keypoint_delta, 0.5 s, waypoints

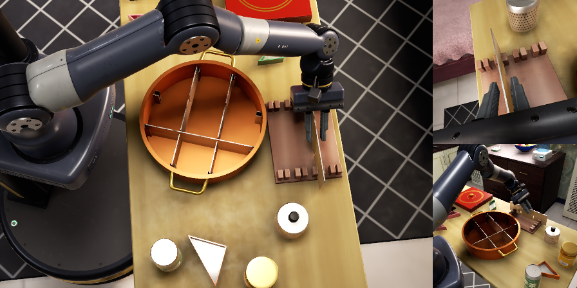R 224 1215 421, 7 72 -69, -100 0 -10, 22. Base. Camera 2042, 0 95 31, 100 0 0

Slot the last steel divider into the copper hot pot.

R500500500478499498521499502 B500500500
